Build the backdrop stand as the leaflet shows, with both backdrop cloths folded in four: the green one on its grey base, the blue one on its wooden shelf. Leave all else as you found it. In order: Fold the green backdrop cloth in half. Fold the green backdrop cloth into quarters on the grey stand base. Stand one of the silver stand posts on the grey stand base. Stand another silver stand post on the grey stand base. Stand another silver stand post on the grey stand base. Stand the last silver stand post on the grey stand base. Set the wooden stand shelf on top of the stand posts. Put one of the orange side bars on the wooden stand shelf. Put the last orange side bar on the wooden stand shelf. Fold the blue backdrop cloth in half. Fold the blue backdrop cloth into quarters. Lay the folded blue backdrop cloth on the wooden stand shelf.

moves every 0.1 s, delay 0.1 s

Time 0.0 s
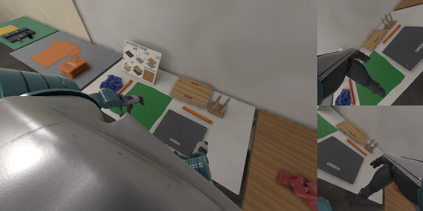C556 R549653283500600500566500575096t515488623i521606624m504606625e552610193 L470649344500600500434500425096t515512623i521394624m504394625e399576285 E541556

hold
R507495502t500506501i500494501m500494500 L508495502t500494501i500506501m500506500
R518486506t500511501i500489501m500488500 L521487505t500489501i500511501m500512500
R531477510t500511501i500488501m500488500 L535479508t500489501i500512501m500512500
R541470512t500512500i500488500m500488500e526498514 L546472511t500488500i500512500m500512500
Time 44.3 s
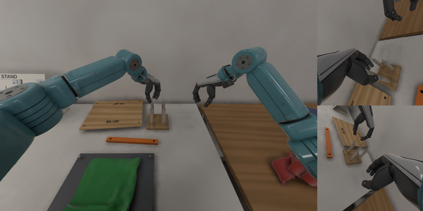C536 R550571357500600499441501581028t515525624i521569625m504569625e598561289 L497576371500600500441500419029t515475624i521431625m504432625e435537299 E500536

hold
hold
hold
L498510502t500502500i500498500m500498500
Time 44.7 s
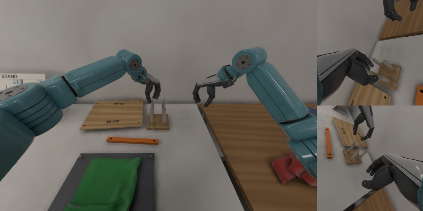C536 R550571357501600499441501581028t515525624i521569625m504569625e598561289 L497576371500600500441500419029t515475624i521431625m504432625e435537299 E500536

L495520504
L495527504
L497530503
L499533501
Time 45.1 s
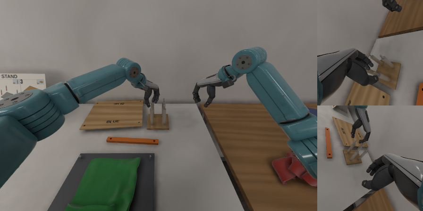C536 R550571357501600499441501581028t515525624i521569625m504569625e599561289 L495584373500600500441500419032t515477624i521430625m504430625e434541299 E500536

L500534500
L500531500
L500526500
L500515500
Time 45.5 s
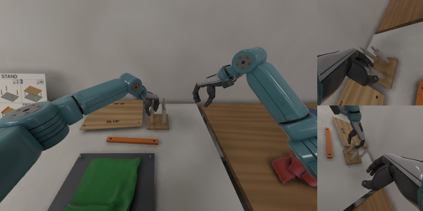C536 R550571357501600499441501581028t515525624i521569625m504569625e598561289 L495598373500600500441500419032t515477624i521430625m504430625e434549298 E500536

hold
hold
Lt500497500i500502500m500503500
Lt500495500i500504500m500505500
Lt500495500i500504500m500505500
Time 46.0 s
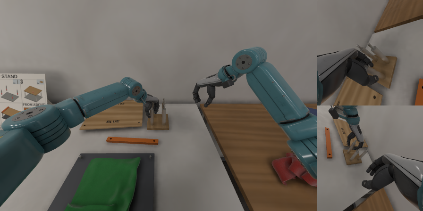C536 R550571357501600499441501581028t515525624i521569625m504569625e598561289 L495601373500600500441500419030t515476624i521430625m504431625e434551298 E500536

Lt500496500i500505500m500505500
Lt500496500i500505500m500505500
Lt500496500i500505500m500505500
Lt500496500i500505500m500505500
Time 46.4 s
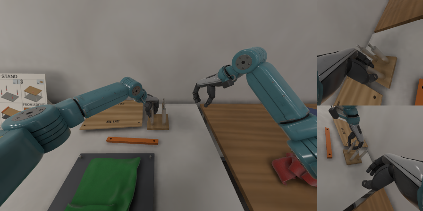C536 R550571357501600499441501581028t515525624i521569625m504569625e598561289 L495600373500600500441500419018t515470624i521436625m504438625e434551298 E500536

Lt500496500i500505500m500505500
Lt500501500i501500500m500503500
Lt500493498i500504499m500502499
Lt501486496i499508497m501503498
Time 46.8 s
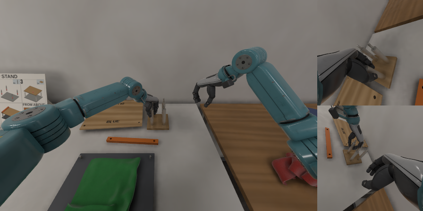C536 R550571357501600499441501581028t515525624i521569625m504569625e598561289 L495600373500600500441500419015t515470625i521439626m504441626e434551298 E500536

Lt501483494i499510496m501504497
Lt501487496i499507497
Lt501487496i500509497m500506498
Lt501487496
